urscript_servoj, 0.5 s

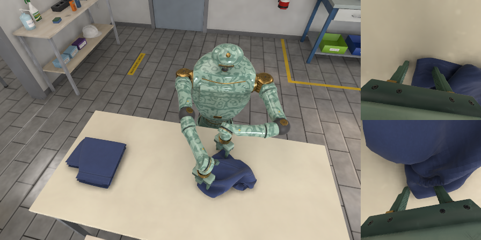R joints 105 -5 -109 26 -103 98 -149, 687 -75 17, 0 0 -100, 53 85 0, 60. L joints 97 18 -89 103 117 -111 77, 473 29 15, 0 1 -100, 69 72 1, 60. Torso joints 194. Base. Camera 1198 -98 1106, -65 -11 -75, -13 99 -3
servoj([1.8341, -0.0808, -1.9075, 0.4489, -1.7902, 1.7074, -2.6008]) # right
rq_move(115) # right
servoj([1.6868, 0.3158, -1.5464, 1.7976, 2.0497, -1.9382, 1.3455]) # left
rq_move(116) # left
set_torso([0.194])
set_base([0.000, 0.000, 0.0000])

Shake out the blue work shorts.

servoj([1.8235, -0.0906, -1.9076, 0.4249, -1.7889, 1.7029, -2.6119]) # right
servoj([1.6799, 0.3169, -1.5468, 1.7932, 2.0440, -1.9348, 1.3384]) # left
